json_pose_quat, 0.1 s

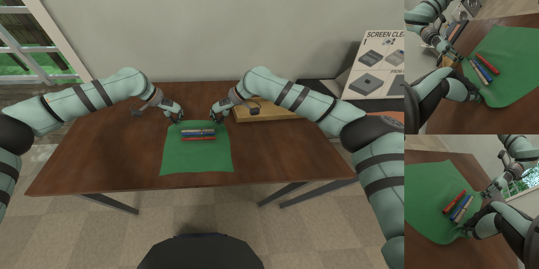R 584 -80 52, 7 0 -100, 3 100 0, 0, tips 12 32 104, 18 41 105, 4 41 105. L 586 91 51, 7 0 -100, -5 100 0, 0, tips 12 -33 105, 17 -44 106, 3 -42 106. Base. Head -2 38. Camera 209 -2 454, 61 -2 -79, -3 -100 1
{"right": {"position": [0.584, -0.080, 0.052], "rotation": [0.035, 0.015, 0.999, 0.000], "gripper": 0.000, "thumb": [0.012, 0.032, 0.104], "index": [0.018, 0.041, 0.105], "middle": [0.004, 0.041, 0.105]}, "left": {"position": [0.586, 0.091, 0.051], "rotation": [0.037, -0.024, 0.999, 0.000], "gripper": 0.000, "thumb": [0.012, -0.033, 0.105], "index": [0.017, -0.044, 0.106], "middle": [0.003, -0.042, 0.106]}, "base": [0.000, 0.000, 0.000], "head": [-0.030, 0.665]}

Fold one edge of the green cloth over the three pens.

{"right": {"position": [0.563, -0.081, 0.052], "rotation": [0.070, 0.014, 0.997, 0.003], "thumb": [0.014, 0.043, 0.101], "index": [0.017, 0.034, 0.102], "middle": [0.004, 0.038, 0.103]}, "left": {"position": [0.564, 0.091, 0.052], "rotation": [0.069, -0.021, 0.997, -0.002], "thumb": [0.014, -0.048, 0.100], "index": [0.016, -0.034, 0.102], "middle": [0.003, -0.038, 0.104]}, "head": [-0.032, 0.665]}
